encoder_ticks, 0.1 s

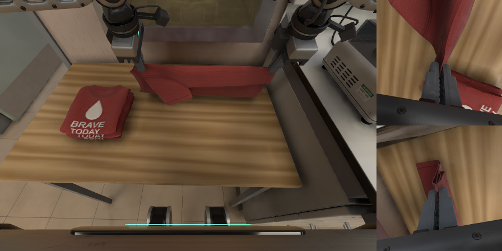R joints 112 51 -114 102 -90 71 -39, 504 -248 919, 26 0 -97, -97 2 -26, 3. L joints 103 35 -103 97 87 -77 -29, 512 138 919, 26 0 -97, -97 3 -26, 4. Torso joints 340. Base. Head 0 56. Camera 111 0 1200, 56 0 -83, 0 -100 0
3321,2629,754,3204,1029,2857,1602,3,3225,2448,879,3153,3037,1177,1719,4,340,0,0,2048,2048,2686

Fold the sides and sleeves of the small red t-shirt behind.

3316,2634,751,3215,1020,2851,1611,0,3220,2452,876,3165,3028,1182,1729,1,340,0,0,2048,2046,2685
